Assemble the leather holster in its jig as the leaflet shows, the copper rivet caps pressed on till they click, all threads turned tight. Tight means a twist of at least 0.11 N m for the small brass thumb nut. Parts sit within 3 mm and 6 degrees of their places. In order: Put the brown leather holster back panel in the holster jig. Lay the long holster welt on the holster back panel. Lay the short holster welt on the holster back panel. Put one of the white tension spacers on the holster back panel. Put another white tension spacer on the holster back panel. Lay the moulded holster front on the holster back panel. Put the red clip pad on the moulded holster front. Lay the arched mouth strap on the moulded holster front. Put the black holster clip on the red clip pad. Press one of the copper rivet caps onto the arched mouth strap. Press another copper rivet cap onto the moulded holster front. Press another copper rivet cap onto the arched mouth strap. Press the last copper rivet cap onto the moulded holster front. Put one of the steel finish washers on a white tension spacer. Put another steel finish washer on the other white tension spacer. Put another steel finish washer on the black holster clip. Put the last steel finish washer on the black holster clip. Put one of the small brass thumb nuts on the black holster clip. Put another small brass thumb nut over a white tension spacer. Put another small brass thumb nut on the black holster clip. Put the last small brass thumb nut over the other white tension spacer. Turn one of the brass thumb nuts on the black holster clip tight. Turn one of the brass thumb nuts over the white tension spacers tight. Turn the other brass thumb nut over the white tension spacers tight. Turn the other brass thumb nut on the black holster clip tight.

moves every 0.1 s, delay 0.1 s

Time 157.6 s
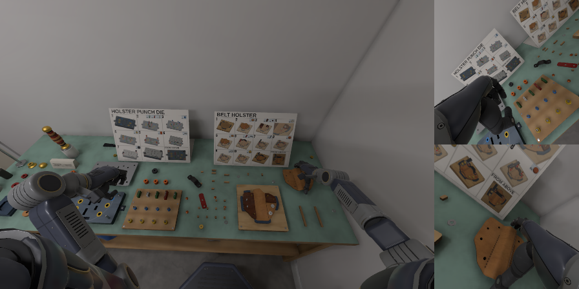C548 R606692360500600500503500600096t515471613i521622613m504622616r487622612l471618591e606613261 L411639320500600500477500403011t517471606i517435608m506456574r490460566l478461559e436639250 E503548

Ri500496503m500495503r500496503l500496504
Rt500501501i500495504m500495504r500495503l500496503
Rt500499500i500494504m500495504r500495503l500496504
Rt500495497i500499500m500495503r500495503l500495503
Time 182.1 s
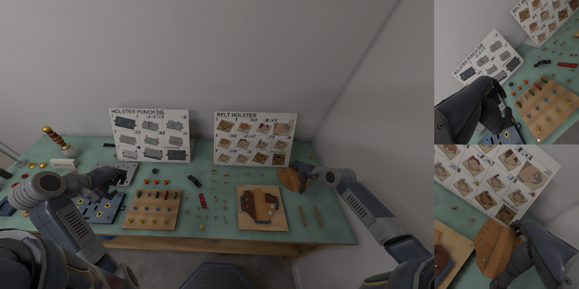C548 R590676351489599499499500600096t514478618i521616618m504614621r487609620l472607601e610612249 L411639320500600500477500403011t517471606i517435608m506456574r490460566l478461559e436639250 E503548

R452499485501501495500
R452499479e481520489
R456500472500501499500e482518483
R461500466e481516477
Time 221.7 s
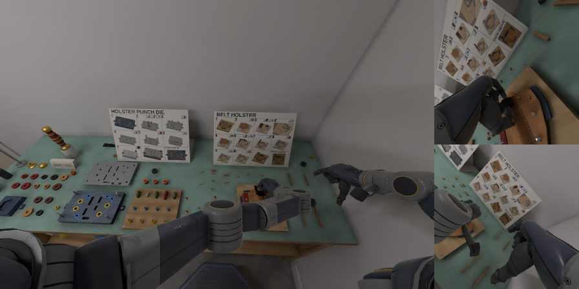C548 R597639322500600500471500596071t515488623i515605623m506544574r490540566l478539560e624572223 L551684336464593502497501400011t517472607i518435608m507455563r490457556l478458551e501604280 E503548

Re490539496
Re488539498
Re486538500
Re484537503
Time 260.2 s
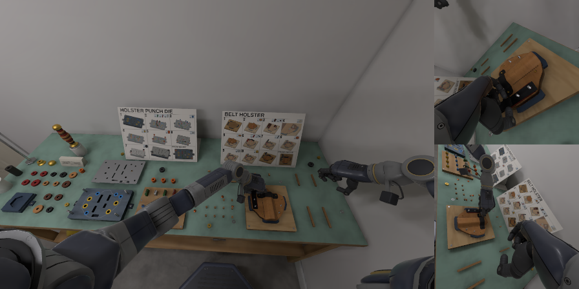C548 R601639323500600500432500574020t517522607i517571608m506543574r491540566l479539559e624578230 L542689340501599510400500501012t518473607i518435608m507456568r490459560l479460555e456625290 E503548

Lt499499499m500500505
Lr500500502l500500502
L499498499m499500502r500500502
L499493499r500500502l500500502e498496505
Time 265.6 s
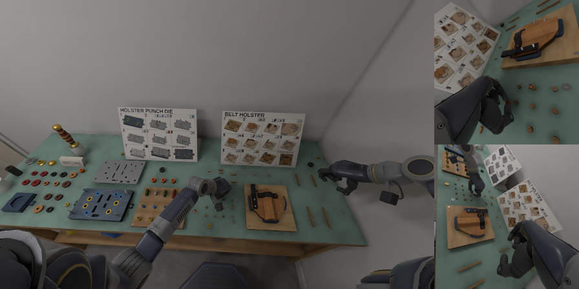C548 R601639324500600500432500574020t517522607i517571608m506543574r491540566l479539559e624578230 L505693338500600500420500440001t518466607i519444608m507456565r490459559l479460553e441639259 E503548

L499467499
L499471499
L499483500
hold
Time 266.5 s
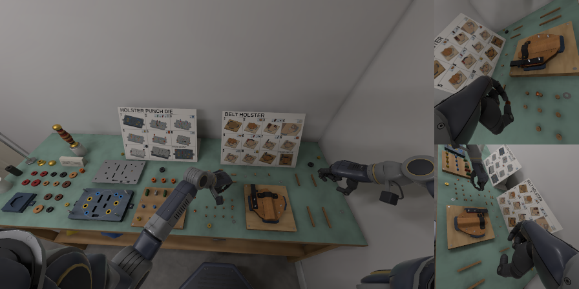C548 R601639324500600500432500574020t517522607i517571608m506543574r491540566l479539559e624578230 L505680338500600500420500440001t517466607i519443608m507455565r490458558l478459553e441638261 E503548

L535500498500484500500
L543500497500480500500
L547499497501478500500
L547499497501477499500
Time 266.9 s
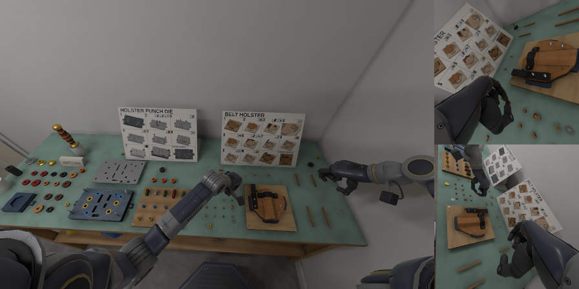C548 R601639324500600500432500574020t517522607i517571608m506543574r491540566l479539559e625578230 L520680338499600499436499423001t517466607i519443608m507455565r490458558l478459553e444637267 E503548

L547499497501478499500e533485532
L545500497500479499500
L536504498500482499500
L526509497500486499500
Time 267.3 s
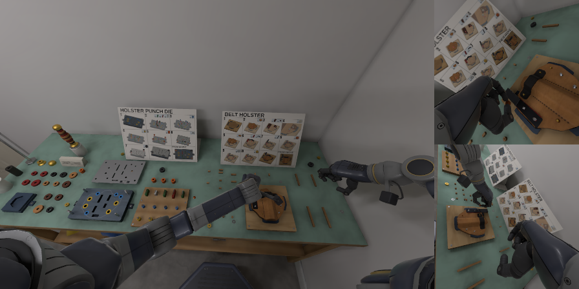C548 R601639324500600500432500574020t517522607i517571608m506543574r491540566l479539559e624578230 L541680337499600500465500407001t517466607i519443608m507455565r490458558l478459552e459631280 E503548

L513514498
L503516499
L499511499
hold
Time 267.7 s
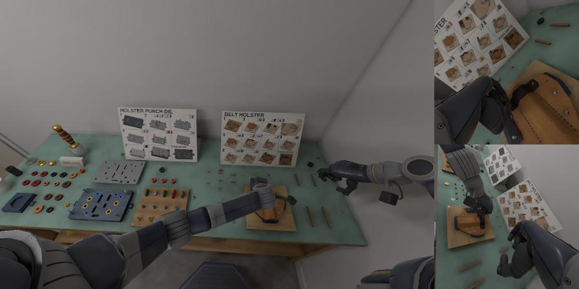C548 R601639324500600500432500574020t517522607i517571608m506543574r491540566l479539559e624578230 L548686337500600500476500403001t517466607i519443608m507455565r490458558l478459552e467627283 E503548

hold
L499499499501499500500
hold
L499499499500500500500
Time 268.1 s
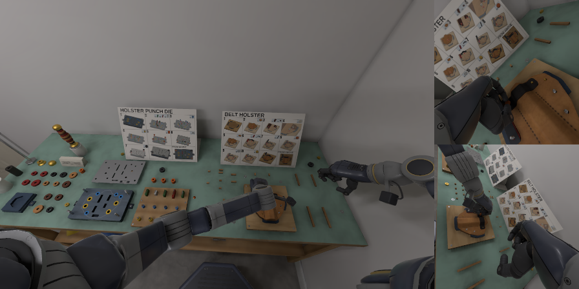C548 R601639324500600500432500574020t517522607i517571608m506543574r491540566l479539559e624578230 L548687337500600500477500403001t517466607i519443608m507455565r490458558l478459552e468627283 E503548

L499499499
L499499499
Lt501496498i500504498
L499500499t501494497i500505497m500500499r499499499l500499499
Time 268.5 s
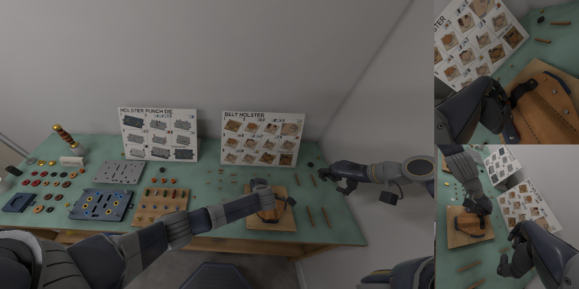C548 R601639324500600500432500574020t517522607i517571608m506543574r491540566l479539559e624578230 L548687337500600500477500403001t517466607i519443608m507455565r490458558l478459552e468627283 E503548

L498502499r499499498
L498503499t501493497i501507497m500500499
L498503499m500500499
L499503499
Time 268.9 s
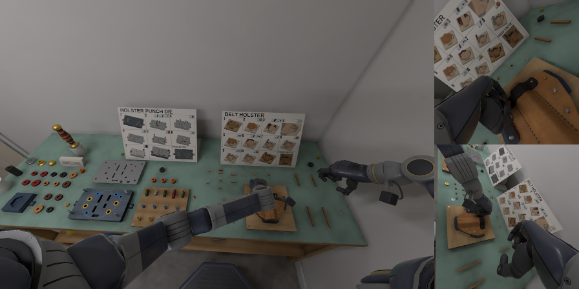C548 R601639324500600500432500574020t517522607i517571608m506543574r491540566l479539559e624578230 L548688337500600500477500403001t518466607i518444608m507455564r490457556l478458552e468627282 E503548

L499505499l500500499
L499507498
L499509498
L499509498
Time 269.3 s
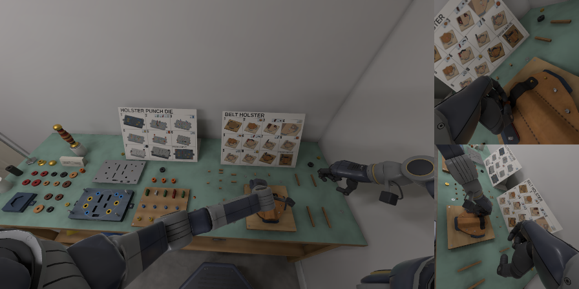C548 R601639324500600500432500574020t517522607i517571608m506543574r491540566l479539559e625578230 L548689338500600501477501403001t518466606i519444608m507455563r489457556l478458551e468627283 E503548

L499507498
L499502498
L499497498
L499496498
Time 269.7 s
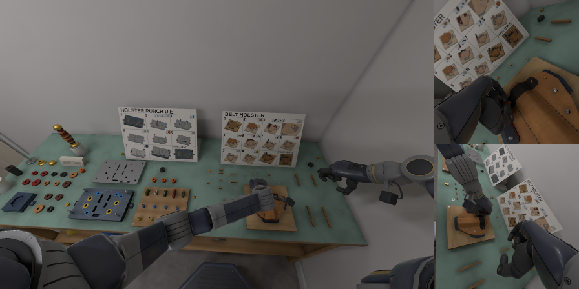C548 R601640324500600500432500574020t517522607i517571608m506543574r491540566l479539559e624578230 L548689337500600500477500403001t518466607i518444608m507455563r489457556l478458551e468627283 E503548

hold
hold
hold
hold
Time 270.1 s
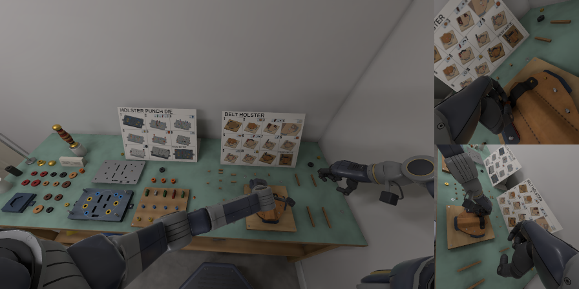C548 R601639323500600500432500574020t517522607i517571608m506543574r491540566l479539559e624578230 L548688337500600500477500403001t518466607i518444609m507455563r489457556l478458551e468628282 E503548

hold
L500497499
L500496499
hold
hold
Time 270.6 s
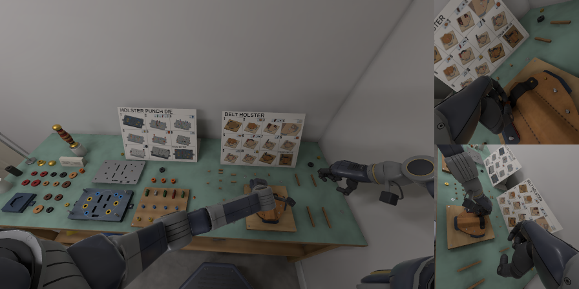C548 R601639323500600500432500574020t517522607i517571608m506543574r491540566l479539559e624578230 L548688337500600500477500403001t518466607i518444609m507455563r489457556l478458551e468628282 E503548

hold
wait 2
L499501498t500496498i501503498
L498504497t500499500i500501500
Lt500502500i500499500
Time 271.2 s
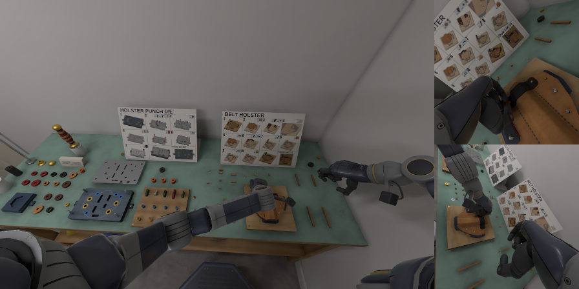C548 R601639323500600500432500574020t517522607i517571608m506543574r491540566l479539559e624578230 L548688337500600500477500403001t518465607i518443609m507455563r489457556l478458551e468628282 E503548

Lt500504501i499498500
L499501498t500505501i499496500
L499500499t500505499i499492499m500501503r500501502l500501501
L499493499t500502499i499492499m500501506r501503503l501503503
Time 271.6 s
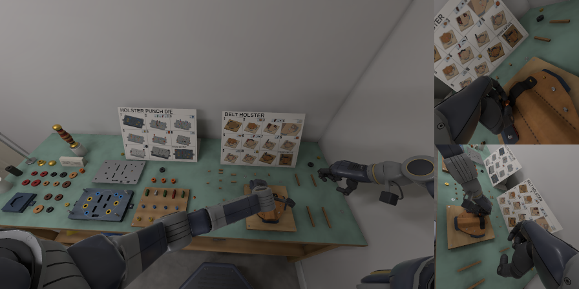C548 R601639324500600500432500574020t517522607i517571608m506543574r491540566l479539559e624578230 L548689336500600500477500403007t517469608i518440609m507455563r489457556l478458551e468628282 E503548

L498485500t500501499i500496499m500500506r500502506l501501504
L496480499500501500500t500501500m500500506r500501504l501501503
L492478498500504500500m500500505l501501505
L483485497500515500500r500500502
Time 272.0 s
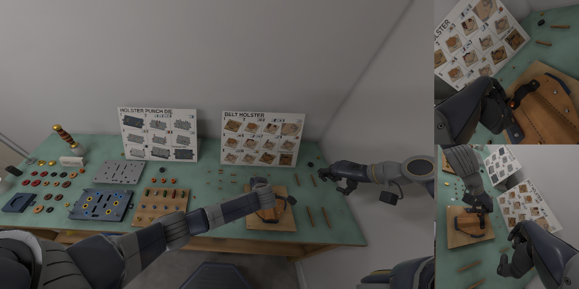C548 R601639324500600500432500574020t517522607i517571608m506543574r491540566l479539559e624578230 L547682336500600500475500403011t517471607i518434608m507456571r490460561l478460555e466628282 E503548

L473494496499527500500m500500502r500500502l500500504
L468498495499532500500r500500502l500500502e460513486
L467499496500533500500r500500502
L467500497500533500500r500500502
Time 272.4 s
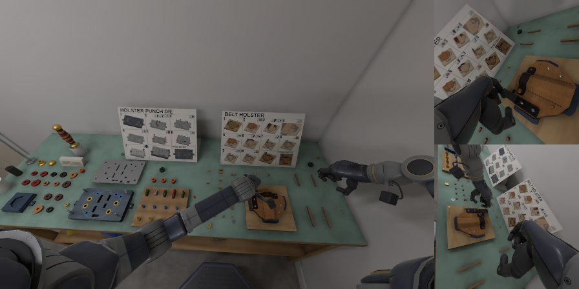C548 R601639324500600500432500574020t517522607i517571608m506543574r491540566l479539559e624578230 L535679335500600500440499420011t518472607i518434608m507456574r490460564l478461559e452633277 E503548

L468500497500533500500
L468499498500534500500r500500501
L467500498500534500500
L466500498500533500500
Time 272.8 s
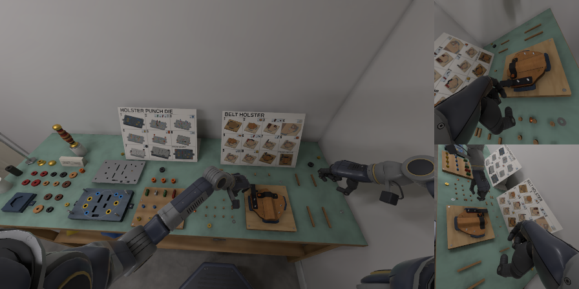C548 R601639324500600500432500574020t517522607i517571608m506543574r491540566l479539559e624578230 L522679334500600500408500460012t518472607i518434608m507456574r490460566l478461559e442635273 E503548

L466500497500533500500
L466500495500534501500
L465501494499534501500
L464501493499534501500
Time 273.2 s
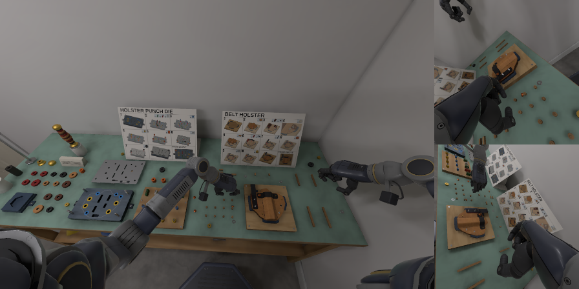C548 R601639324500600500432500574020t517522607i517571608m506543574r491540566l479539559e625578230 L507679332500600501400500510012t517472607i518434608m507456574r490460566l478461559e436633276 E503548

L463500491499533501500
L461500488499532501500e487490514
L459501486500531501500e486491510
L459501484500531502500
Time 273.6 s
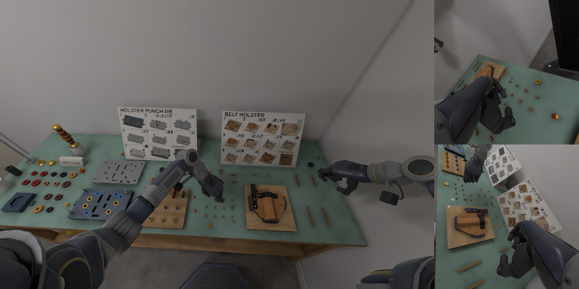C548 R601639323500600500432500574020t517522607i517571608m506543574r491540566l479539559e624578230 L491679328501600501417500556012t517472607i518434608m507456574r490460566l478461559e431629281 E503548

L462500484499532502500
L467500485499528502500
L473500487499522502500
L483500493499513501500
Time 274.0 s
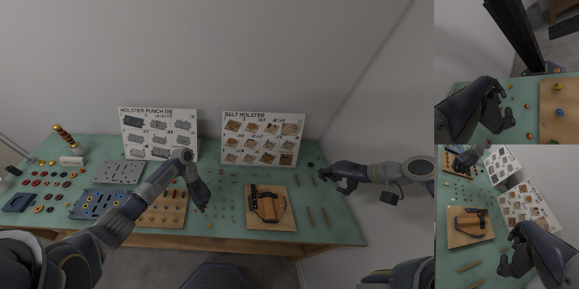C548 R601639324500600500432500574020t517522607i517571608m506543574r491540566l479539559e625578230 L477680321501600501448500586012t517472607i518434608m507456574r490460566l478461559e426627283 E503548

L493500498
hold
hold
hold
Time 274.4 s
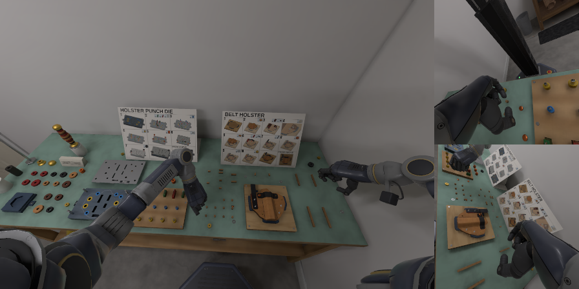C548 R601639324500600500432500574020t517522607i517571608m506543574r491540566l479539559e625578230 L474680320501600500455500589012t517472607i518434608m507456574r490460566l478461559e425627283 E503548

hold
hold
L498500499
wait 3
L498511499501503500500
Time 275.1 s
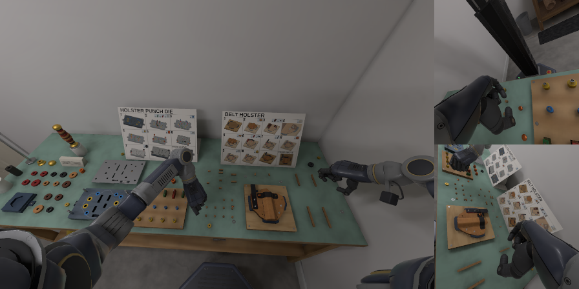C548 R601639324500600500432500574020t517522607i517571608m506543574r491540566l479539559e625578230 L474680320500600500455500589012t517472607i518434608m507456574r490460566l478461559e425627283 E503548

L498522499501507500500
L498529499500507500500
L498530500500505500500
L499525500500503500500
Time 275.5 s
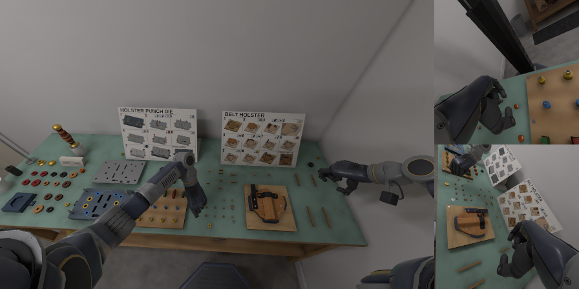C548 R601639324500600500432500574020t517522607i517571608m506543574r491540566l479539559e625578230 L473688321500600500461500592012t517472607i518434608m507456574r490460566l478461559e426627284 E503548

L499518500
L499512499
L499507498
L499503499
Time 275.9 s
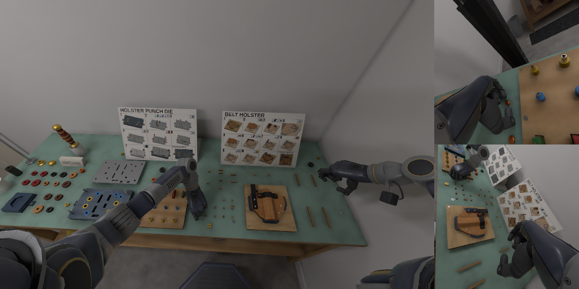C548 R601639323500600500432500574020t517522607i517571608m506543574r491540566l479539559e624578230 L473697321500600500464500593012t517472607i518434608m507456574r490460566l478461559e429627286 E503548

hold
hold
Lt500496500i500504501
Lt500495500
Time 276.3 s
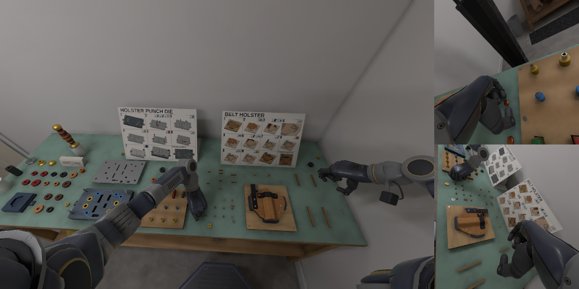C548 R601639324500600500432500574020t517522607i517571608m506543574r491540566l479539559e625578230 L473698321500600500464500593011t518472607i518434607m507456574r490460566l478461559e429627286 E503548

Li500505501
Li500505500
Lt500498500i501505500
Lt500498500i501505500
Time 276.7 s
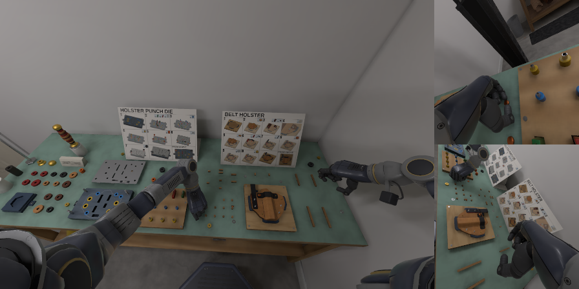C548 R601639324500600500432500574020t517522607i517571608m506543574r491540566l479539559e624578230 L473698321500600500464500593003t518467607i518441608m507456574r490460566l478461559e429627286 E503548

Lt500497500i501505501
Lt500501499i500501500
Lt500498498i500502498m500500498r500500498l500499498
Lm500500497r500500497l501500497
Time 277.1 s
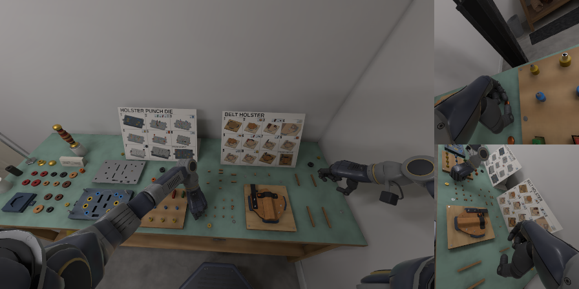C548 R601639324500600500432500574020t517522607i517571608m506543574r491540566l479539559e624578230 L473698321500600500464500593002t517467607i519443608m507456574r490460566l478461559e429627286 E503548

Lt501496498i501504498m500500497r500500497l501499497
Lt501497499m500500497r500500497l501499497
Lm500500497r500500497
Li500504499m500500497r500500497l500500498
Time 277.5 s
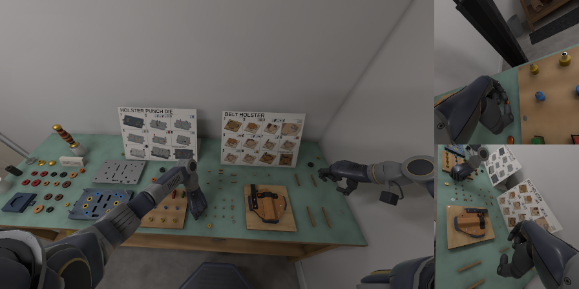C548 R601639324500600500432500574020t517522607i517571608m506543574r491540566l479539559e624578230 L473698321500600500464500593001t518466606i519443607m507456570r490460562l479460555e429627286 E503548

Lm500500497r500499497l500500498
L499497499
L499493499m500500497l500499498
L499490499
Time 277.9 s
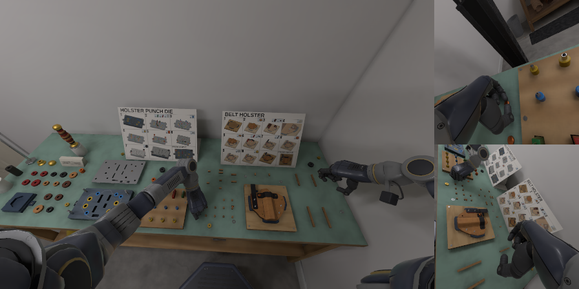C548 R601639324500600500432500574020t517522607i517571608m506543574r491540566l479539559e625578230 L473697321500600500464500593001t518466606i518443608m507456566r490459559l479460553e429627286 E503548

L499488499i501504498m500499499r500499499
L499479499
L499470499e492497501
L499468499e492496503
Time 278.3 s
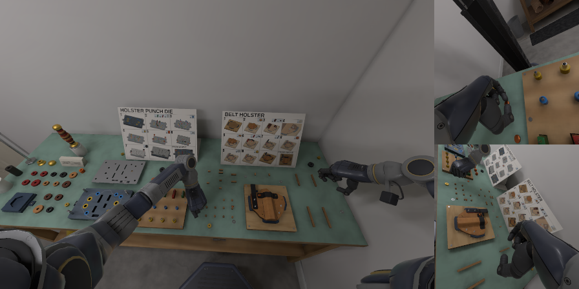C548 R601639323500600500432500574020t517522607i517571608m506543574r491540566l479539559e624578230 L473689321500600500464500593002t518466606i519443608m507455565r490458558l478459552e427627285 E503548

L499472499
L499483499
hold
hold
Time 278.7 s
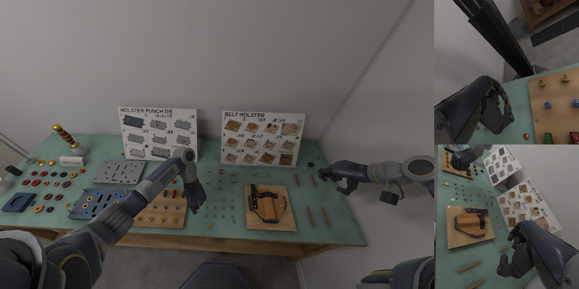C548 R601639324500600500432500574020t517522607i517571608m506543574r491540566l479539559e625578230 L473680321500600500464500593002t518466606i519443608m507455565r490458558l478459552e425626285 E503548

hold
L511500504500489500500
L523500509500478500500
L527500509500473500500
L528500508501470500500
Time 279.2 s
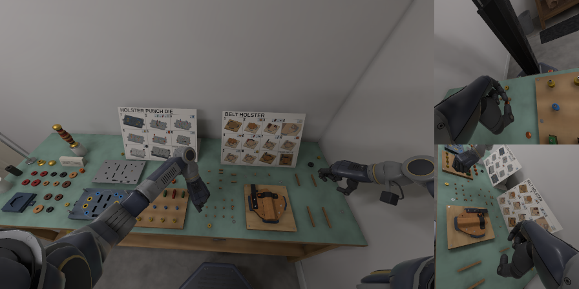C548 R602639324500600500432500574020t517522607i517571608m506543574r491540566l479539559e625578230 L478680323500600500449500586002t518466606i519443608m507455565r490458558l478459552e427626285 E503548

L531500507501470500500
L534499506501470499500
L534499502501470499500
L533500499501469500500
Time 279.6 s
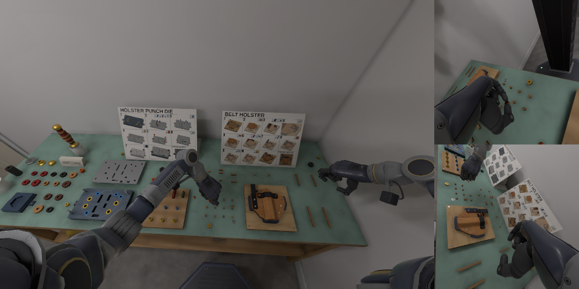C548 R601639323500600500432500574020t517522607i517571608m506543574r491540566l479539559e625578230 L492680327499600500416500555002t518466606i519443608m507455565r490458558l478459552e431630281 E503548

L532500496501468500500e507511477
L532499494501468499500
L532499492501468499500
L532499491501468499500
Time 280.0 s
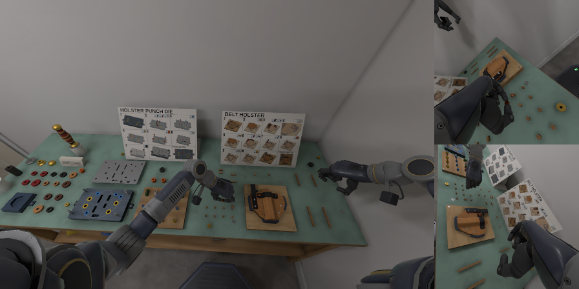C548 R601639324500600500432500574020t517522607i517571608m506543574r491540566l479539559e624578230 L507680326499600500400499509002t518466606i519443608m507455565r490458558l478459552e435635271 E503548

L532499490501469499500
L532500489501469500500
L531500488501468500500
L531499489501468500500
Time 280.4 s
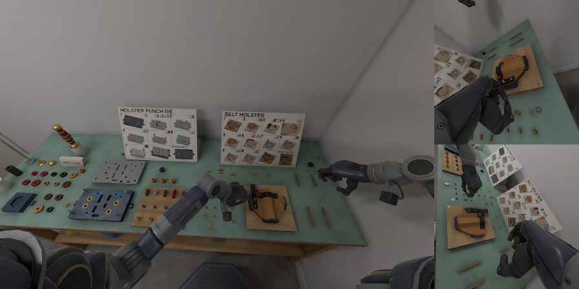C548 R601639324500600500432500574020t517522607i517571608m506543574r491540566l479539559e624578230 L522680322499600499408499462002t518466606i519443608m507455565r490458558l478459552e440638263 E503548

L531499489500469500500
L532500490501468500500
L532500491501468500500
L531500493501469499500
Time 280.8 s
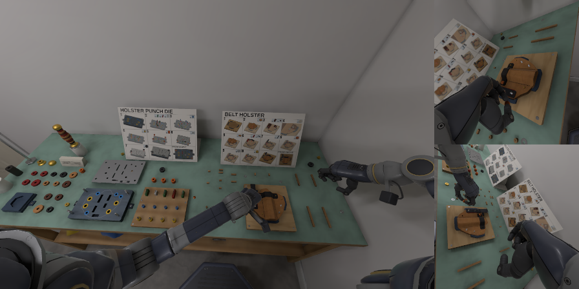C548 R601639324500600500432500574020t517522607i517571608m506543574r491540566l479539559e624578230 L536680318499600499436499423002t518466606i519443608m507455565r490458558l478459552e447637267 E503548

L525505495501474499500
L518511495500481499500
L509516496500489499500
L502518498
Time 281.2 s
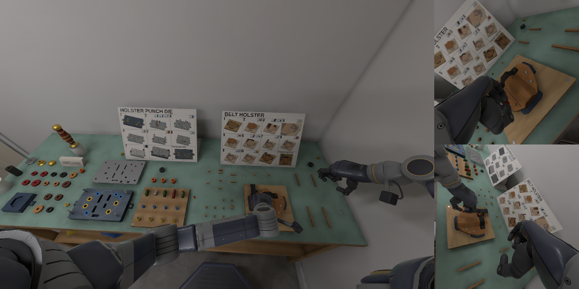C548 R601639324500600500432500574020t517522607i517571608m506543574r491540566l479539559e624578230 L547683316499600500470500404002t518466606i519443608m507455565r490458558l478459552e461633276 E503548

L499511499
L499503499
hold
hold
